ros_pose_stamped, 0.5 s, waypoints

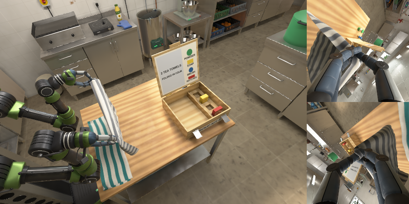R 556 -359 387, 68 -5 -73, -61 51 -61, 0, tips 0 -5 145, 12 6 147, -12 2 146. L 589 86 389, 82 -6 -57, 56 32 76, 0, tips 0 3 144, 12 0 145, -12 -7 148. Base. Camera 609 -722 952, 26 59 -76, 85 -52 -11
right_pose: {position: {x: 0.5559, y: -0.3593, z: 0.3872}, orientation: {x: -0.454, y: 0.812, z: -0.202, w: 0.307}}
right_gripper: {position: 0.0000}
right_thumb: {thumb_x: 0.0000, thumb_y: -0.0055, thumb_z: 0.1445}
right_index: {index_x: 0.0115, index_y: 0.0064, index_z: 0.1471}
right_middle: {middle_x: -0.0115, middle_y: 0.0021, middle_z: 0.1458}
left_pose: {position: {x: 0.5894, y: 0.0860, z: 0.3888}, orientation: {x: 0.526, y: 0.714, z: 0.248, w: 0.390}}
left_gripper: {position: 0.0000}
left_thumb: {thumb_x: 0.0000, thumb_y: 0.0029, thumb_z: 0.1436}
left_index: {index_x: 0.0115, index_y: 0.0000, index_z: 0.1453}
left_middle: {middle_x: -0.0115, middle_y: -0.0074, middle_z: 0.1479}
base: {forward: 0.0000, left: 0.0000, turn_left: 0.000}

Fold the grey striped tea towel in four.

right_pose: {position: {x: 0.5561, y: -0.3594, z: 0.3872}, orientation: {x: -0.454, y: 0.811, z: -0.203, w: 0.307}}
right_thumb: {thumb_x: 0.0000, thumb_y: 0.0135, thumb_z: 0.1340}
right_index: {index_x: 0.0115, index_y: -0.0118, index_z: 0.1381}
right_middle: {middle_x: -0.0115, middle_y: -0.0121, middle_z: 0.1383}
left_pose: {position: {x: 0.5896, y: 0.0866, z: 0.3887}, orientation: {x: 0.526, y: 0.714, z: 0.248, w: 0.390}}
left_gripper: {position: 0.0005}
left_thumb: {thumb_x: 0.0000, thumb_y: -0.0152, thumb_z: 0.1331}
left_index: {index_x: 0.0115, index_y: 0.0141, index_z: 0.1380}
left_middle: {middle_x: -0.0115, middle_y: 0.0119, middle_z: 0.1385}
base: {forward: -0.0003, left: -0.0007, turn_left: 0.000}
